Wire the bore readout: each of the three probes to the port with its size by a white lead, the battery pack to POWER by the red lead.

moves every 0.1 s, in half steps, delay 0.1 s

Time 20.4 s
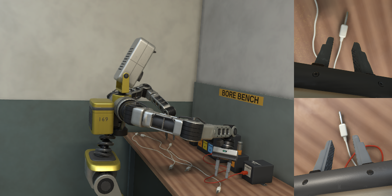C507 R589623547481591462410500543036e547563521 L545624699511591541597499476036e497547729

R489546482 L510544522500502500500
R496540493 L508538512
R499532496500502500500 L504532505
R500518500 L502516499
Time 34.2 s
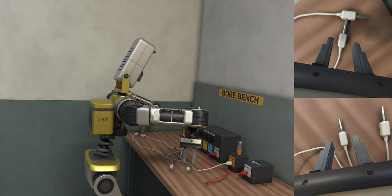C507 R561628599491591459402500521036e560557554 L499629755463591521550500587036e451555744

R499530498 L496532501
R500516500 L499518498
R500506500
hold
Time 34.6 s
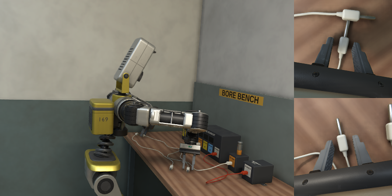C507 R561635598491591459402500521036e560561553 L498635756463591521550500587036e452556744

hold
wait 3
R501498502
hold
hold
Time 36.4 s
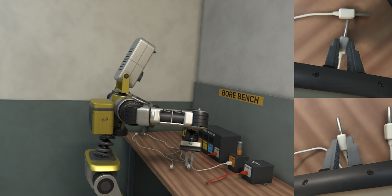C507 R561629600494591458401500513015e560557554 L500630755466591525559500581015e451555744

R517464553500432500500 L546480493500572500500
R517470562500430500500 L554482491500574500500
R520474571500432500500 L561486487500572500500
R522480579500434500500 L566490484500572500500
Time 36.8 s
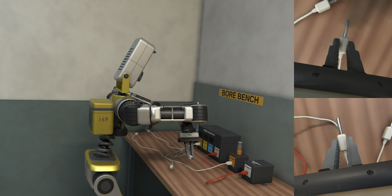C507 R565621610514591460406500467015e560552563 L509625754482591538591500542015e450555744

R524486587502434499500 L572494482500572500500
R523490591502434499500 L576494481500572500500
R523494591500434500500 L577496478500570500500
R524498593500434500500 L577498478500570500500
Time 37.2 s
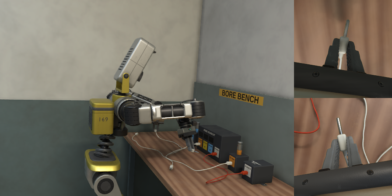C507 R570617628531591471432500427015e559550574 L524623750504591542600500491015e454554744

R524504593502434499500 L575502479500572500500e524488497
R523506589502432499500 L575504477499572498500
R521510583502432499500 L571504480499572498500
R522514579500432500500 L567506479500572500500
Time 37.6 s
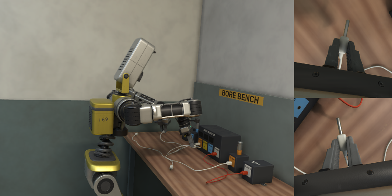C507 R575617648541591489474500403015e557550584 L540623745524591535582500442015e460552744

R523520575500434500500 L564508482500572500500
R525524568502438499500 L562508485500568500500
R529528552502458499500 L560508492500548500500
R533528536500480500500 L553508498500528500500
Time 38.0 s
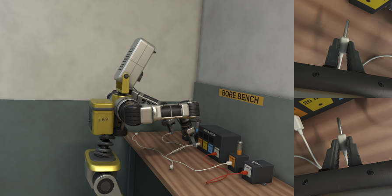C507 R580621664541591509522500402015e556554589 L554625742538591518543500410015e465552743

R522520519500494500500 L534506501499512498500
hold
hold
R499498498500500500500
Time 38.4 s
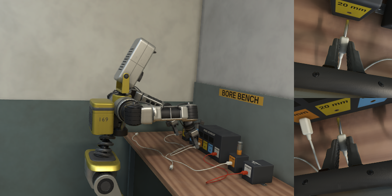C507 R584625669540591513531500405015e555558592 L561626741541590513531499405015e471553742

hold
hold
L500500500
R506500500 L505500503501502502500
R516502504 L514500504
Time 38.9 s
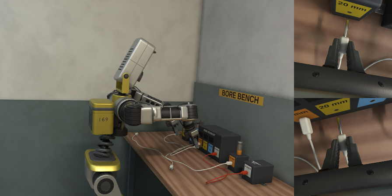C507 R584625668540591513531500405015e555557592 L561626741541590513531499405015e471553742

R518502505 L519500507
R516500506 L516500506
R514500506 L514500504
R514500506 L514500504
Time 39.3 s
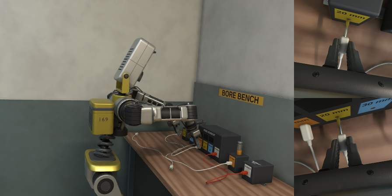C507 R587625669540591513531500405015e555558593 L564626743540591512530500405015e474553741

R512500505 L513500503
R507500502 L507500502
hold
hold
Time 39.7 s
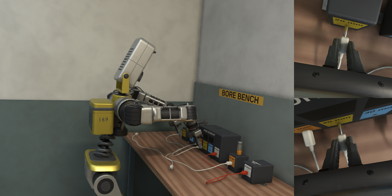C507 R590625670540591513531500405015e554559594 L567626743540591513530500405015e476553740

hold
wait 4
R512500505 L512500505
R525500508501500498500 L525502508501500498500
R534500511 L534502509503500495500e528498490
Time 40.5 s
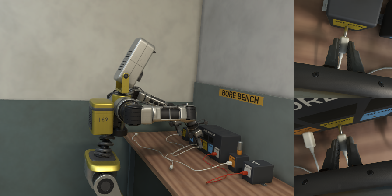C507 R591625671540591513531500405015e554559595 L568626744540591512530500405015e477553740

R534500511501500496500 L534502511
R537500513 L539502512501500496500
R532500512503500495500 L539502512
R532500512 L532502510
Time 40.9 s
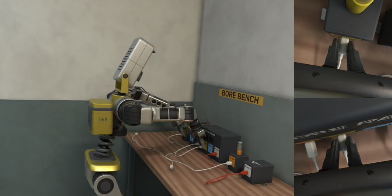C507 R595626672540591512531499405016e552561598 L572626745540591513530501405016e482553738

hold
hold
R514500504503500497500 L511500503501500496500
R500498500502500499500 L498500499499500498500
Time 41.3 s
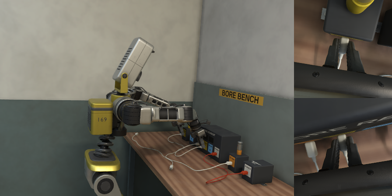C507 R595626672540591512530499405015e552561599 L572626745539591513531500405015e483554738

R496498499 L495500497
R498498499500500500500
hold
hold
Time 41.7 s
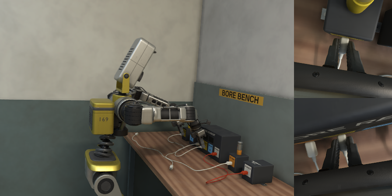C507 R595625672540591513531500405015e553560597 L572626745540591513531500405015e481553739

R498498501500500500521 L498500499500500500521
hold
hold
hold
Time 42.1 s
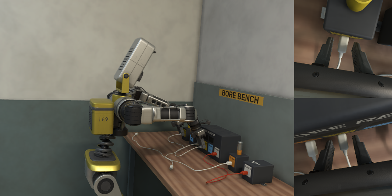C507 R594625672540591513531500405036e553560597 L571626745540591513531500405036e481553739

R497496497500502500500 L498496501
R481472485500512500500 L483476499500498500500
R464448468500526500500 L462454496500494500500
R454450453500548500500 L434450500500484500500
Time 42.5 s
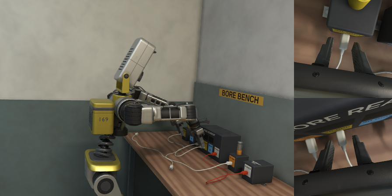C507 R592621670541591511525500403036e553558596 L569623745540591513532500405036e479552739

R448466440500566500500 L412460506500474500500
R445482430498574501500 L401476511500470500500
R441488421499576502500 L396484515501472502500
R436492414499576502500 L394492515499474502500
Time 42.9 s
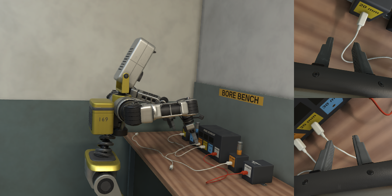C507 R581615657541591491479500402036e555551592 L550615746537590521548500412036e462550743

R432496411498574501500e508484471 L394494515500474500500
R429502410498572501500 L392498516500476500500
R429504408498572501500 L393502518501478502500
R429508410499572502500 L395504517501476502500
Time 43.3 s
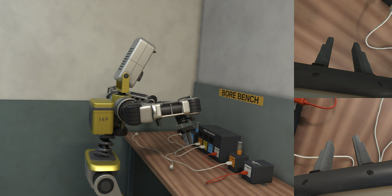C507 R566614638531591472432500426036e557548585 L527614749533591527563500422036e441556744

R432510413499574502500e509488458 L395506517500476500500e408548468
R434512419498576501500e507484457 L395508517500476500500e407552457
R437512424498578501500e508498454 L395512517500474500500e411548450
R445516437499578502500 L397516516501468502500e421538447
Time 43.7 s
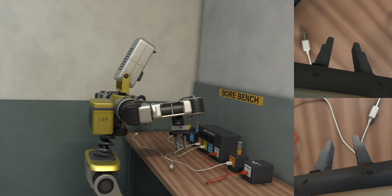C507 R552616621513591460404501471036e559546576 L505615753528590532576500435036e420566737

R452520449499578502500 L403518517501466502500e434528448
R463526463498576501500 L421526514498464501500e448522456
R472528475500570500500 L443532512500466500500e469514471
R484520488500544500500 L470524504501480502500
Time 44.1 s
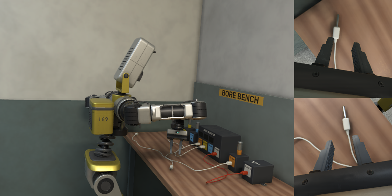C507 R543620611489591459403500526036e560550566 L486620756519591538590500456036e405573726

R495508495 L490510501
hold
R502500499500500500500 L501500502500500500500
hold
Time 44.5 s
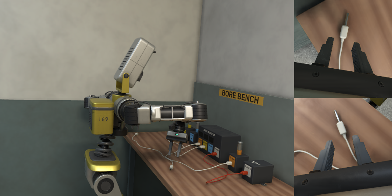C507 R542622610484591461408500538036e560552563 L484622757516591539592501461036e404573724

R500500500
L502498499
hold
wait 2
R492518477500488500500 L505522519
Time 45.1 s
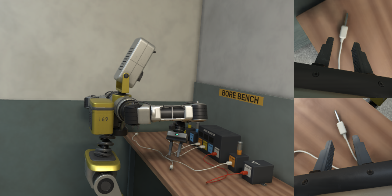C507 R542622610484591461408500538036e560552563 L484622757516591539592501461036e404573724

R484536457500476500500 L510542537
R485546461501476502500 L512548534
R492546477500484500500 L512544520499500498500e516500512
R497540490 L508536508e511496509
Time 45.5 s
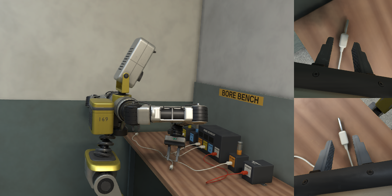C507 R539628604488591460404500527036e560554560 L486629762516591539592501461036e406572727

R499532496 L505528503
R502518499 L502516499
R500508500 L500508500e504488505
hold
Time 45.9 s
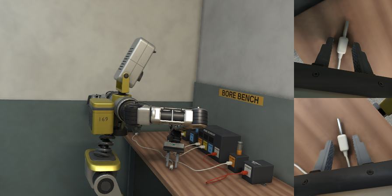C507 R539635602490591459403500524036e560558560 L487635763517591539592500461036e408571729

L500500500
hold
R500500500500500500464 L500500500500500500464
L500500500
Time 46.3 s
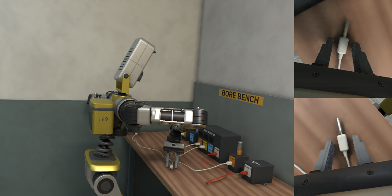C507 R539635602490591459403500524036e560558560 L487635763517591539592500461036e409569729

hold
hold
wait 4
R506468507500486500500 L510470493500504500500
R516440512500470500500 L525440485500512500500
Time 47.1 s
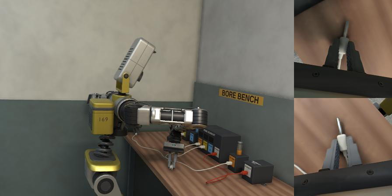C507 R539635602490591459403500524015e560558560 L487635763517591539592500461015e409569729

R527438524500448500500 L552434465500526500500
R536454533500432500500 L579446447500536500500e542488530
R546466545500424500500 L595460438501538502500e566482542
R552472554500422500500 L602472434500534500500e584468547
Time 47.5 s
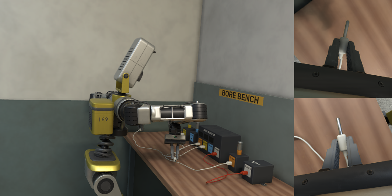C507 R544624607505591458401500489015e560551564 L497623756523591536584500446015e413567732

R558478560500422500500 L603482430500530500500e596458546
R563484568500424500500 L605488429500528500500
R566490573500426500500 L605492431498528499500
R569494574502426499500 L605498431498528499500
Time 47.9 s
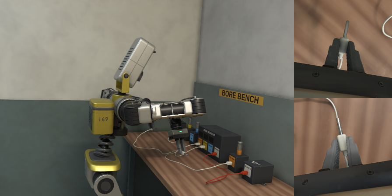C507 R556619619526591467422500438015e559546572 L519619742530591530570501428015e433559742

R567500575502424501500 L605502431500526500500
R566504573502424499500e497496513 L605504431500528500500e622462497
R564510572500424500500 L606508435499530498500e617468486
R559512569500424500500 L605510437499532498500
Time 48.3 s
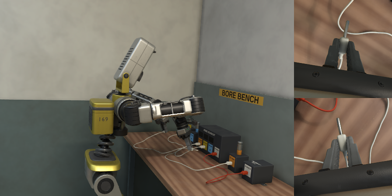C507 R570619635539591485465500406015e559546576 L541619727535591523554501416015e459551744

R555518563502424499500 L600518443500532500500
R555522557502428499500 L594522451500528500500
R552528546502450501500 L577524470499518498500
R547528533501474502500 L557524488499508498500
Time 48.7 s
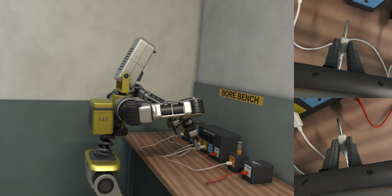C507 R583622649542591508519500402016e559549576 L563622715539591515534500406015e481549738

R528520519500490500500 L531516500
hold
hold
hold
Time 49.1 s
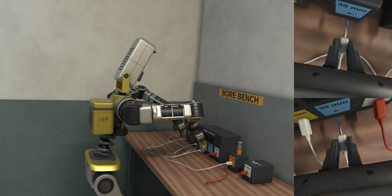C507 R589626654540591513531500405016e559553579 L571626713540591513531500405015e488551735

hold
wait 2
L499500502
hold
hold
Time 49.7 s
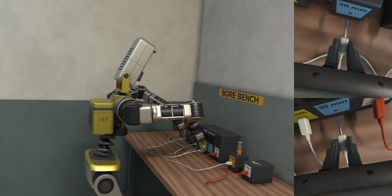C507 R589626653540591513530500405016e559553579 L570626713540591513531500405015e487551735

hold
R509500504 L509500502
R518500505 L518500505
R518500505502498499500 L520500505
R514500506 L516500504500502500500
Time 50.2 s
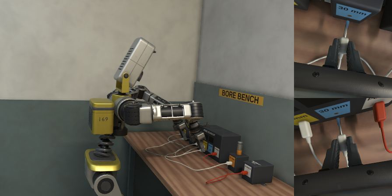C507 R591626654540591512530500405016e559553579 L572626714540591513531500405015e489551735

R514498504 L514500504
R514498504 L514500504
R511500503 L509500504
hold
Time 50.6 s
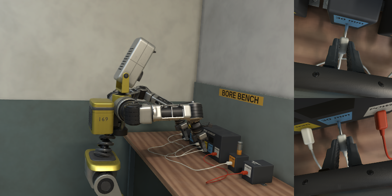C507 R594626655540591514531501405015e559554580 L575626715540591513530500405015e491551734

L501500502
hold
R502500499 L502500501
R512500505 L514500504
R525500508499502498500 L525500509501498498500
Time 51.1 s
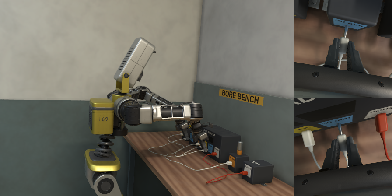C507 R595626655540591514531501405015e559554580 L576626715540591513530500405015e491551733

R534500511501502496500 L532502512501498496500
R534502511501500496500 L532502512503500495500
R539502512503500495500 L535502513
R532502510 L532502512
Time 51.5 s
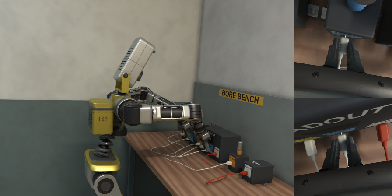C507 R599626657541590513531500405015e558556583 L581626716541590513530500405015e494552731

R534502509 L532502512
hold
hold
R514500504501500498500 L514500506501500496500
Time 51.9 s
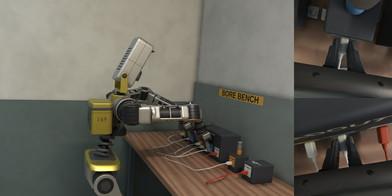C507 R600626657540591513531500405015e557557584 L581626716540591513531501405015e496553730

R500500500500500500500 L498500501499500498500
R498500499 L496500499
R498500499
L498500501500500500500
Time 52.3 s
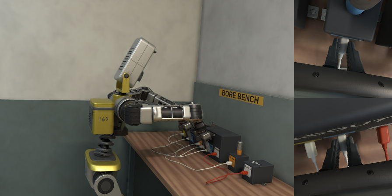C507 R600626657540591513531500405015e558556583 L581626716540591513531500405015e494552731

hold
hold
R498500499501500502521 L498500501500500500521
hold
R499498498500500500500
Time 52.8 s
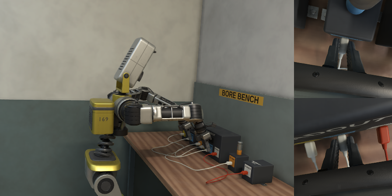C507 R599626657540591513531500405032e558556583 L581626717540591513530500405029e494552731

R500500500
R498496499 L496494499e500492500
R482470495 L481468493e485474506
R463438487 L463438487
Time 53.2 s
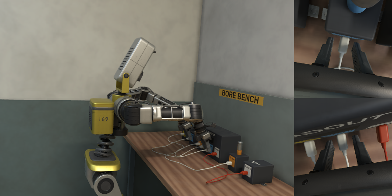C507 R599626656540591513531500405036e558555583 L580626717540591513530500405036e494552732

R441418481 L441418481
R427414477 L425416477
R424428473 L423430476
R431446478e494452472 L433446477
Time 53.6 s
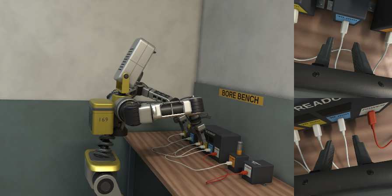C507 R588610653540591513531500405036e558545576 L569610713540591513530500405036e483544736

R459472487 L461470486
hold
hold
R500502500
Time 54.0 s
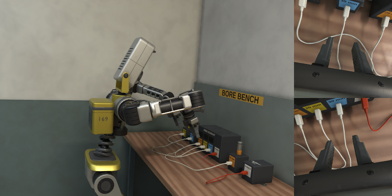C507 R579603650540591513531500405036e558538572 L560603710540591513530500405036e476541739

hold
hold
hold
L499500498
hold
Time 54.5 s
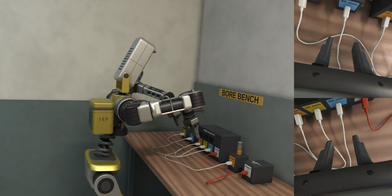C507 R579603650540591513531500405036e558538572 L560603710540591513530500405036e476541739

hold
hold
hold
hold
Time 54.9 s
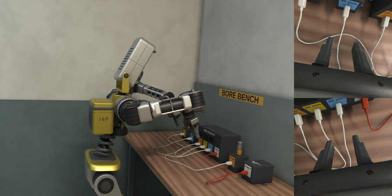C507 R579603650540591513531500405036e558538572 L560603710540591513530500405036e476541739

hold
hold
hold
hold
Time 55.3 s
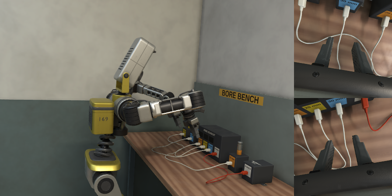C507 R579603650540591513531500405036e558538572 L560603710540591513530500405036e476541739

done
